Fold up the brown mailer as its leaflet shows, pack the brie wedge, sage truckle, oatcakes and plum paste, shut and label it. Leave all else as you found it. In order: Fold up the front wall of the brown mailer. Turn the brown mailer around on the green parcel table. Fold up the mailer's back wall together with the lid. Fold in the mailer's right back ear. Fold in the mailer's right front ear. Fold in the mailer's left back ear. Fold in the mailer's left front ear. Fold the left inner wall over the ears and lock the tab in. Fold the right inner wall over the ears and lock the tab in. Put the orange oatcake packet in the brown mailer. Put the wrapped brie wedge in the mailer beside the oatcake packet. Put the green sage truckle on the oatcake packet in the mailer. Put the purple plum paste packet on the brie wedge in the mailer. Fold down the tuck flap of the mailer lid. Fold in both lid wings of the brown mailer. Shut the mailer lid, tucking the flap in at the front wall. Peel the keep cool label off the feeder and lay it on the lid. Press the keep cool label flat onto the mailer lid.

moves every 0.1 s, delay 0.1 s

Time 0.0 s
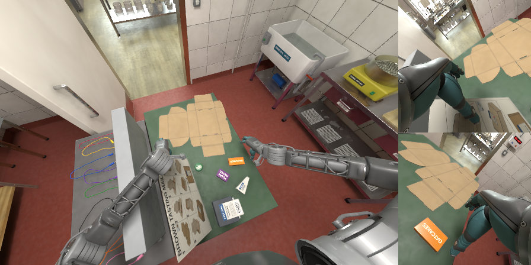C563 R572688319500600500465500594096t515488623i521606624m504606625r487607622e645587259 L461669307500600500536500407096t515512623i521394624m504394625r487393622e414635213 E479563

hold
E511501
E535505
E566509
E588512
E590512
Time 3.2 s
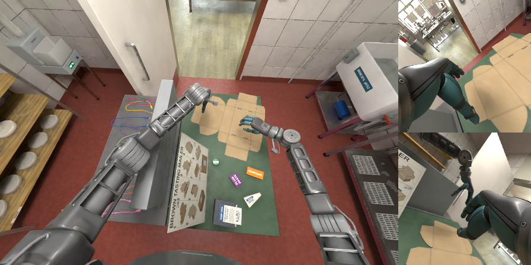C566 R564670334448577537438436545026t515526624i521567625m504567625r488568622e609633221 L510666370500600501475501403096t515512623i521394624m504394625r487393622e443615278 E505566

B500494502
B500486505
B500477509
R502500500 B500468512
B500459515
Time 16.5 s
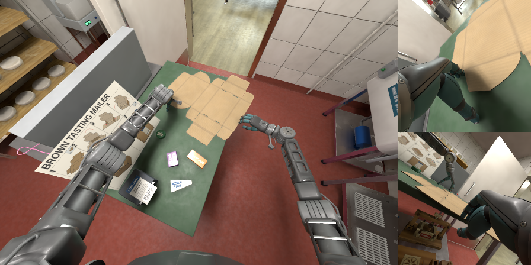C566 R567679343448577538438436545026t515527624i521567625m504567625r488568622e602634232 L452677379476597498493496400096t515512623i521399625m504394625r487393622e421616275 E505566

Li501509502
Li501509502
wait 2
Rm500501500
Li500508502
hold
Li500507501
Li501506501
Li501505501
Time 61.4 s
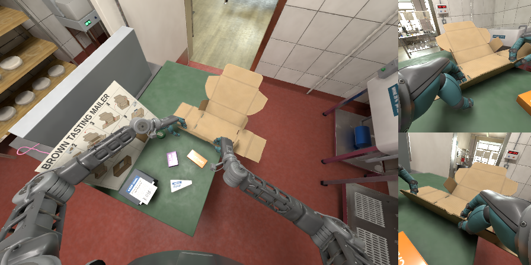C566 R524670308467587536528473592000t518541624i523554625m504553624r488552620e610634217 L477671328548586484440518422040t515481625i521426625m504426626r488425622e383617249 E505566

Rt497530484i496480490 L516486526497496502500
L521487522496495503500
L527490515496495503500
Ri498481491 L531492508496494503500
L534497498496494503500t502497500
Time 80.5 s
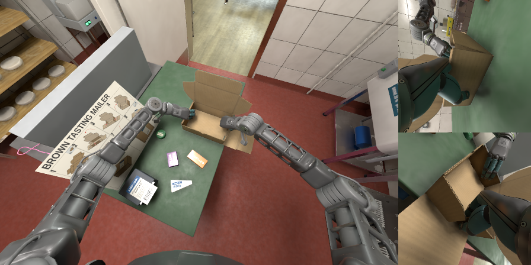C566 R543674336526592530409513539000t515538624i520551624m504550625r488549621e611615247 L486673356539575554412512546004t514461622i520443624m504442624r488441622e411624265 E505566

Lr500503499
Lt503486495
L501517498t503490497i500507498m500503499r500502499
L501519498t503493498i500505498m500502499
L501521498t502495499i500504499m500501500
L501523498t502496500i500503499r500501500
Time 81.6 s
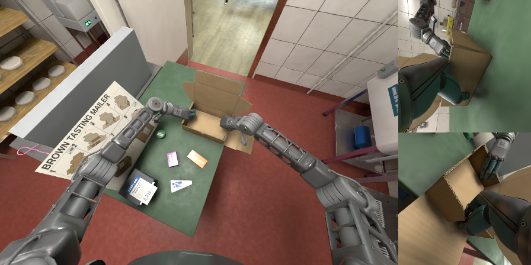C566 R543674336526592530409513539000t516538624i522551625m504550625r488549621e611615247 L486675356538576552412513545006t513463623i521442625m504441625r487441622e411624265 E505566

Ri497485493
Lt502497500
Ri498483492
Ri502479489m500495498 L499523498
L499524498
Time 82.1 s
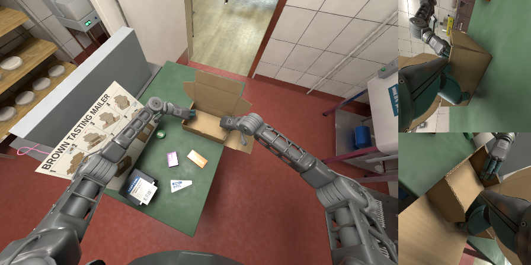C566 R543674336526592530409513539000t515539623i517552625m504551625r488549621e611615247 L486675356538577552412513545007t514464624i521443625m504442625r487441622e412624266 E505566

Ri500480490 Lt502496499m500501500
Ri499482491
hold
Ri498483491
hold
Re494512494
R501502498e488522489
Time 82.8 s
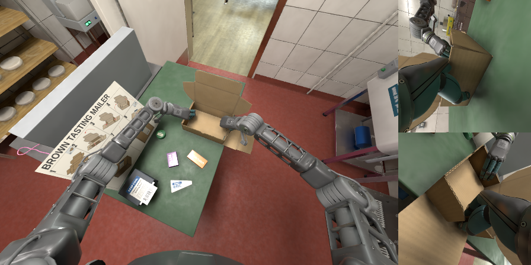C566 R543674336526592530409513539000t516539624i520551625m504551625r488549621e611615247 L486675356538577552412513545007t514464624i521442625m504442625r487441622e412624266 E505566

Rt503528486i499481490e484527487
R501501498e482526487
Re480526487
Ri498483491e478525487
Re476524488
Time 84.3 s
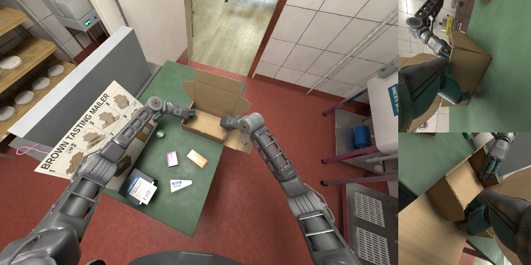C566 R543671336526592529409514539001t516536624i523553625m504552625r488550621e596634237 L486674356537576552412512545009t513465624i521441625m504440625r487440622e411623266 E505566

R501449498500503501500t499482500i500517500m500519500r500521500 L503463499493494505500t501518500i500482499m500487499r500485500
R504454495497513506500t499482500i499517500m500515499r500518500 L509451496489492508500t501523500i500476500m500483500r500480500
R510466492495525511500t499488501i498515501m500513500r500512500 L516457490487491509500t501519500i500482500m500485500
R514482489493533514500i499507500m500507500r500508500 L529474480487491509500m500488500r500490499
R516493488492535515500i499503500 L536494474487491508500m500493500e510491511
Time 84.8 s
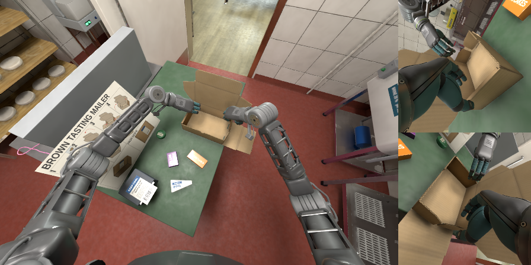C566 R545651333522595520419507559038t515519624i522572625m504571625r488570621e597633239 L490656353522587543406508533055t514488624i521417625m504421625r487418622e407616270 E505566

R516500489492536515500t500501500 L534517476489493506500
R516502489493536515500m500501500r500501500 L524533484493495504500
R516504489493536516500 L512547491
R516504488492536516500e484515481 L504549496
R516503488492536516500e482515483 L500543499
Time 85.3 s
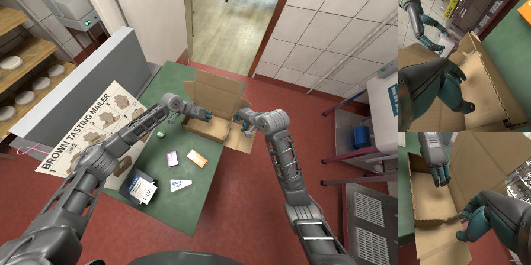C566 R553651326500600498469502595040t515519624i521574625m504574625r487575621e593639230 L502670344512594532403504523060t515491624i521416625m504416625r487415621e414618272 E505566

R516503488493536515500e481514483 L499531501500500500500
R517503488493536515500 L500517501
R518504487492536515500 Lt503499501
R517504485492536515500
R517504485492536515500e491506487 Lt506498501
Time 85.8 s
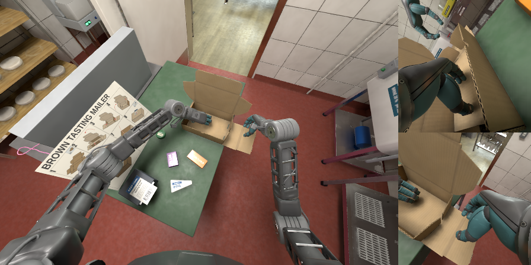C566 R561652320469595494530516594040t515519624i521574625m504574625r487575621e583646221 L503677345512593533403504523061t511492624i520416625m504416625r487415621e417621270 E505566

R516504485492536516500e500503487 Lt507498501
R518504485492536516500e504502488 Lt508498501
R516504484492536516500e504502487 Lt509498501
R516504484492536515500e501502488 Lt510497501i501500501
R516505483492536515500e501502487
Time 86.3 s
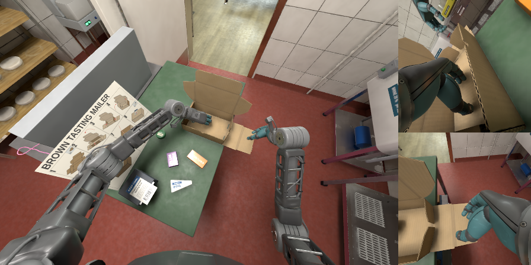C566 R568654313445583510572542555040t515519624i521574625m504574625r487575621e581648215 L503677345512593534403504523061t511492624i521415625m504416625r487415621e417621270 E505566

R515509483493535515500e500502486 Lt511497501
R515519484493534514500e500503481 Lt511497501
R513530485494530513500e502502477 Lt512497501
R509544490496519509500e501501476 Lt512496501i500501500
R503551495 Lt513496501
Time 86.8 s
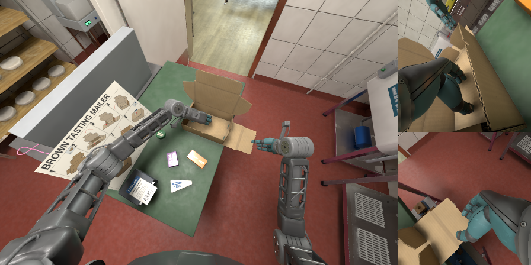C566 R575662307439571535576564504040t515519624i521574625m504574625r487575621e582649206 L503677345512593534403504523061t512491624i521415626m504416625r487415621e417621270 E505566

R487544504
R473527509500499499500e496501503 Lt514495500
R474498509503496498500e510497506 Lt506496500i500502500m500501500
R480472505506493497500e515496505 Lt504492500i500504500m500502500
R490458500507492495500e513497505 Lt503489500i500507500m500503500
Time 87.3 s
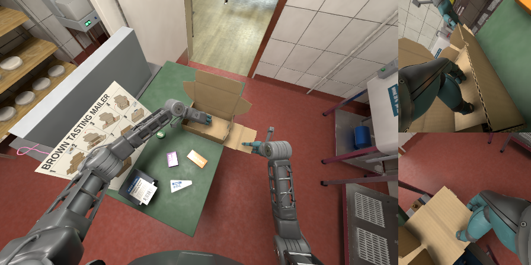C566 R567675310439570536577564506041t515519624i521575625m504575625r487575621e581649202 L503677345512593534403503524061t512491624i521414625m504416625r487415621e417621271 E505566

R491458498508490495500t500494500i500505500m500506500r500506500 Lt504492500i500506500m500502500
R486464499511487494500t500482500i500519500m500517500r500516501 Lt504494500i501504500m501500500
R482472498514484492500i500521499r500516500 Lt504495500m500499500
R478477497516482491500i501516499 Lt504496500i501503500
R477478497516481491500i501508499 Lt505497501m500499500
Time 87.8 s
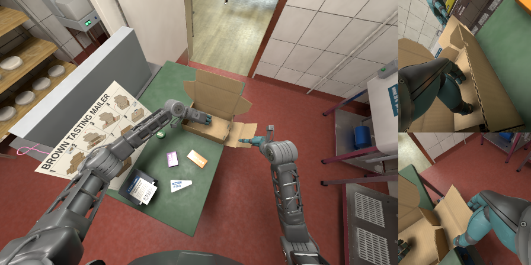C566 R560656310439570536579551534074t515504625i520595625m504590625r487590622e587647202 L503677345512593534403504523060t510492624i520415625m504418625r487415621e417621270 E505566

R480481498516481490500i501502500 Li501502501m500499500
R483486499515482491500i501498500 Lt505497501
R490492499510488495500i501495501
Ri501493501
Ri501492501 Lt505498500i501501500
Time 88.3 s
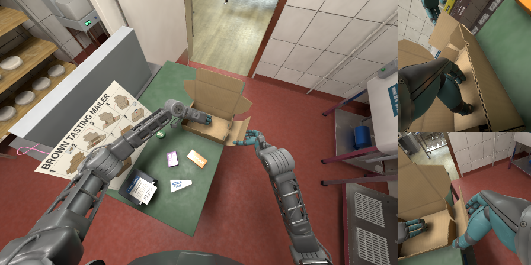C566 R552649309439570536571529564080t515501624i520600624m504591625r487592621e593645197 L503677345512593534403504523061t510492624i520416625m504417625r487415621e417621270 E505566

R499501499500500500500i502491501
R499501499i502491501 Lt505498501m500499500
Ri501491501
Ri500491501
Ri500492501
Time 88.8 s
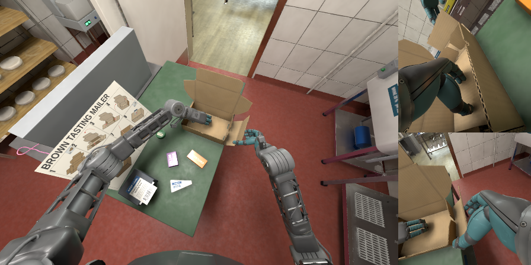C566 R552649310439570536571529564077t515501624i522594625m504591625r487592621e593645197 L503677345512593534403504523062t510492624i520416625m504416625r487415621e417621270 E505566

Ri500493501
Ri500494501
hold
L500505496497501499500
L505485493496502497500
Ri500497500 L516471489492505491500
Ri500499500 L529466486487509484500t502499500i500499500
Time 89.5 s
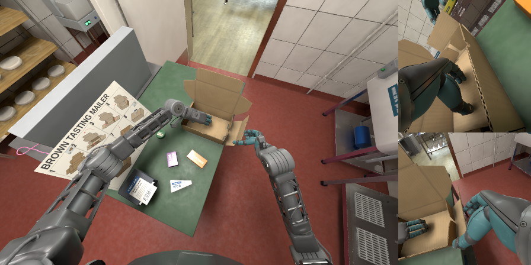C566 R552649309439570536571529564074t515501624i521588626m504591625r487592621e593645197 L504675343513594531403506524060t513491624i521416625m504416625r487415621e417620271 E505566

Ri500503500 L538473484482513479500
Ri500504500 L543479481481514477500
Ri500504500 L544485479484511480500
L547492479490507488500e535501501
L544497481496503494500e526501500
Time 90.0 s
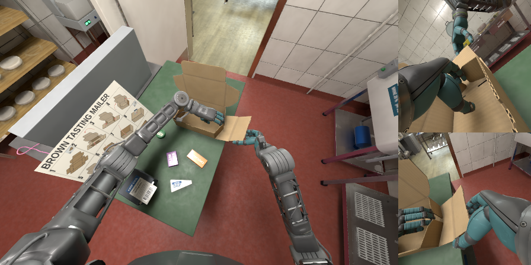C566 R551649309439570536571529564075t515501624i521591626m504591625r487592621e593645197 L524662334547588500417544534059t515490624i521416625m504416625r487416621e432621273 E505566

L536500485499501498500r501499501
Ri501497500 L523509489r501497501
L511524495i501495500
Ri502495500 L503532499i501494500r500496500
L499528501
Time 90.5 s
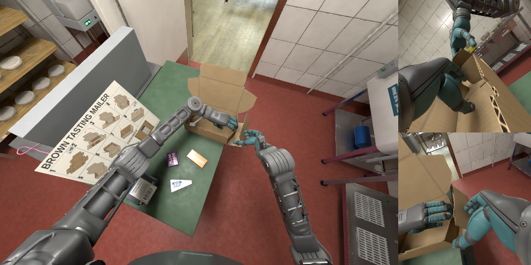C566 R552649309439571536572529563077t515501624i520594625m504592625r487592621e593645197 L539665327552585495421550535059t515490624i521417625m504416625r488416622e442623272 E505566

L498518501t500495500i500505500m500510500r499510500
L497510501i500512500
L497506501t500495500m500505500r500505500
L497505501t500496500i500505500m500503500r500503500
Ri500499501 L497504501t501497500i500502500
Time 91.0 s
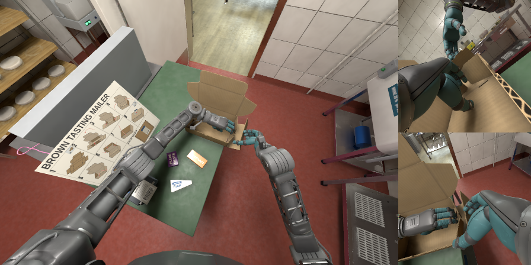C566 R552649309439570536571529564075t515501624i522591625m504592625r487592621e593645197 L538673328552586495421550535044t514483624i521424625m504425625r487424622e446623272 E505566

L496504501t501497500i500503500
R498500500503496498500i499500501 L496504501t501485497i499510498m500505499
R494500501509489494500i499500500e515493492 L497504500t502479495i499513497m500507498
R491499502514484492500 L498502500t500505501i500497500m500499500
R490498503516481491500i500500499 Lm500496501
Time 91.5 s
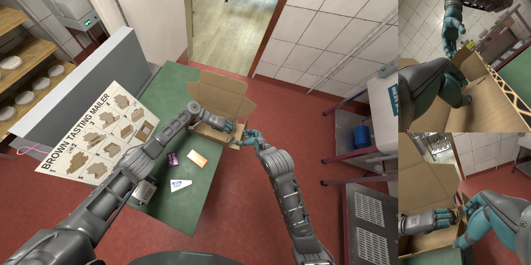C566 R551649310439571536568523570075t515501624i521591626m504592625r487592621e596644196 L536675328551586495420550535020t516467622i521435623m504430624r487425622e446623272 E505566

R491499502513485493500i500501500 L499500501
R495500501507492496500 Li500497501
Ri500501500 Lt499507501
Rm501500500 Lt499508501
Lt500509501
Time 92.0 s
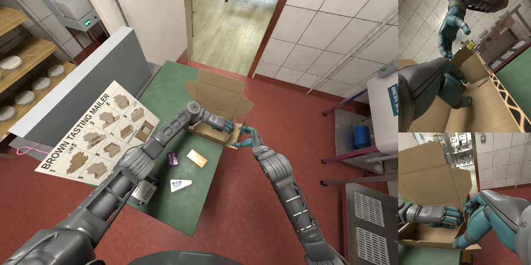C566 R548648310439571536553503584076t515501624i521591626m504592625r487592621e602640193 L536674328552586495421550535034t515476623i521426625m504426625r487425622e445623272 E505566

R506500497 L493494502500500501500t500509501
R518499491499501501500 L483480505500500503500t500509501
R527499487497504502500 L479465506501500505500t500505501
R531499487493508504500 L484455503502501508500t500498500e470487511
R531501488489513507500e505494488 L500459495502501509500t500509500i500487500m500487500r500487500
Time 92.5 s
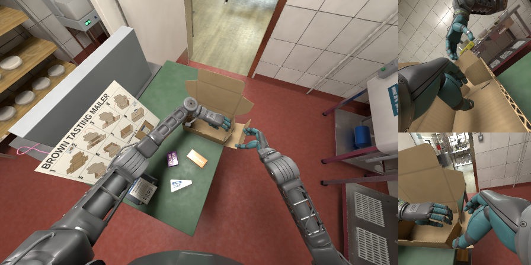C566 R554648308439570536555505583076t515501624i521592625m505592625r487593621e606637189 L531667330548588496419547535044t515485625i521426625m504426625r487425622e439622273 E505566

R531504489486517509500e500498493 L519471488501500507500
R528512490485518509500 L531486484500500504500t500508500
R522521494486517508500 L530495485
R508526500489513506500 L520499491
R492525506493509504500
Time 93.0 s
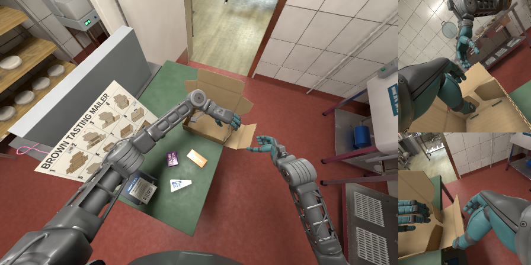C566 R568652302439570537573531561076t515501624i521592625m505592625r487592621e604637185 L539654325539592497415537536064t515493625i521414625m504414625r487413622e438618277 E505566

R483521508496504502500
R483515508
R489508505
R495503502
hold
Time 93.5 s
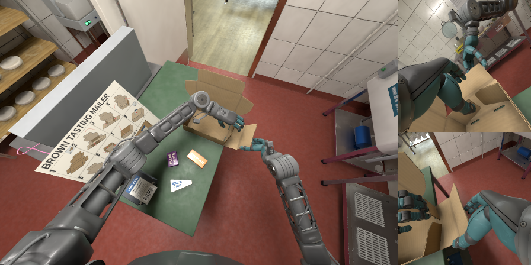C566 R563662305439570537576538553076t515501624i521592625m505592625r487592621e598642189 L541654324539592497415537536065t515493625i521414625m504413625r487413622e439618276 E505566

hold
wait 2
L504512498
L508523496500501500500
L507530496
L503529499
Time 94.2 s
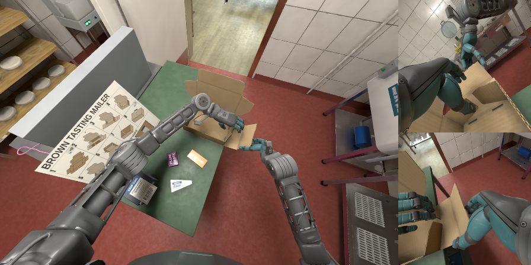C566 R562662305439570537576538553076t515501624i521592625m505592625r487592621e598642189 L542659324539592497415537537065t515493625i521414625m504413625r487413622e441619275 E505566

L497528502
L492525503
L484516507
R498499500 L477508511
R490492502504496498500 L472502513
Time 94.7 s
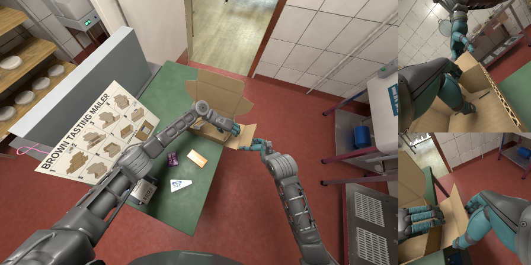C566 R563662305439570537576538553076t515501624i521592625m505592625r487592621e597642189 L540671324539592497415538537065t515493625i521414625m504413625r487413622e444622273 E505566

R483485504508491495500 L473503512
R484486503513486492500e513492497 L480507508
R489491502516482490500 L490510505
R493495500518479489500 L496509501
R494496499517479489500
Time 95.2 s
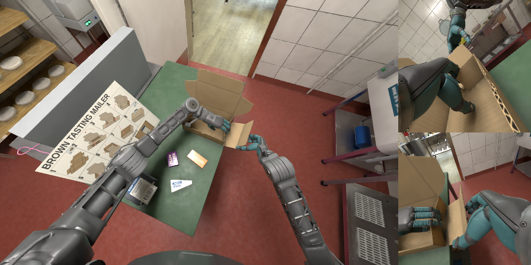C566 R557657307440571537568520571076t515501624i521592625m505592625r487592621e602639188 L529673329539592497415538537062t515490625i521413625m504413625r487412622e440622273 E505566

R494496501516479488500 L499508498500500500500t499505499
R495497503514479486500 Lt500507499
R496497506513479484500i501499500
R497497506512479484500 Lt500509500
R496497506512479484500 L500506498t499510500
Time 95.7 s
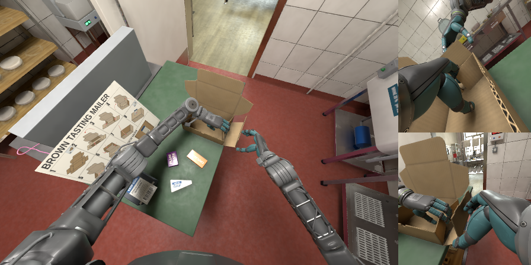C566 R554655308444575535537485592076t515501624i521592625m505592625r487592621e615630189 L529674330538592498415537537060t515489624i521413625m504413625r487412622e439622273 E505566

R496498506511479483500
R494497509509478483500 Lt499511500
R493496513506477484500
R493494515504477484500 Lt500511501
R494495514503478485500 Lt500512500
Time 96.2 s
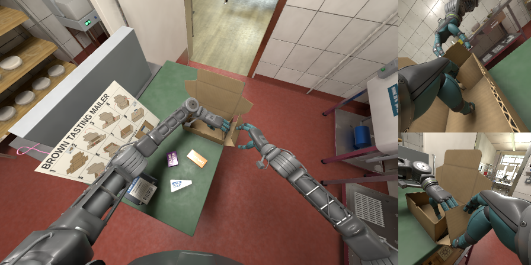C566 R552654313455584529492464593075t515501624i521591625m505592625r487592621e629615203 L529673329539592498415537537062t515490624i521413625m504413625r487412622e439622273 E505566

R496497509502485490500i501501500 Lt499512500
hold
Ri500502500 Lt498513499
R499501499500500500500i499501500 Lt498513499
Ri499500500 L498508499t498514499
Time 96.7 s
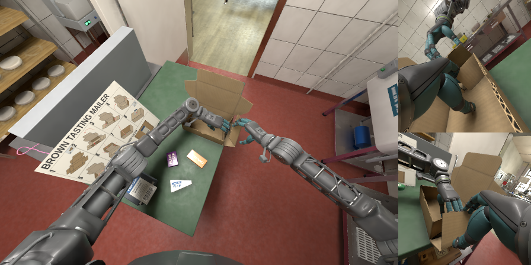C566 R550652317462590523468464587076t515501624i522592625m504592625r487592621e633606215 L529673329539592498415537537063t516491625i521413625m504413625r487412622e439622273 E505566

Rm499500500e498505498
R498500499e494514494 Lt498515499
Re490521490
Rm500501501e487525489
R499500500e484527488 Lt497515498
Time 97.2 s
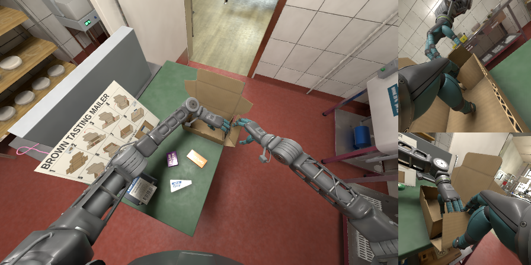C566 R550652316462590523468464587075t515501624i521592625m503591625r487592621e631610212 L530673329539592497415537537063t516492625i521413625m504413625r487412622e439621274 E505566

Rm501501501e480530488
Re477531488 Lt498508499i500501500
Rm501502500e474532488 Lt499498500i500504500m500502500
R499500501e470532489 Lt500493500i500506500m500503500r500506500
Re466531490
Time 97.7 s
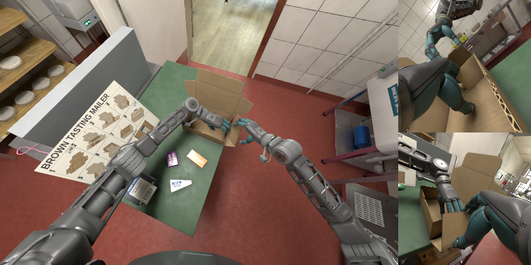C566 R550652316462590523468464587075t515501624i521592625m504591626r487592621e621625206 L529673330538592498415536537061t516490624i521414625m504414625r487412622e439621273 E505566

Re463531491 Lt500496500i500505500m500504500r500509500
Re464527493 Lt500499500m500505500r500508500
R500500499 Li500503500r500507500
Lm500503500r500505500
Li500502500m500502500r500504499
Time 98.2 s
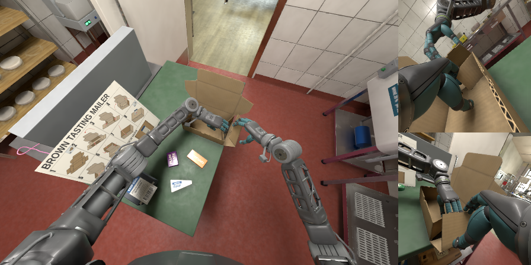C566 R550652316461589523468464587076t515501624i521592625m504592626r487592621e605639202 L529674330538592498415536537048t515483624i521421625m504420625r487423622e440622273 E505566

Rm500501499 Lm500502500
Lr500503500
R501501499t500503500i500496500m500498500r500496500
R510506497t500505500i500495500m500495500r500495500e502499493
R522513494501500501500i500495500r500495500
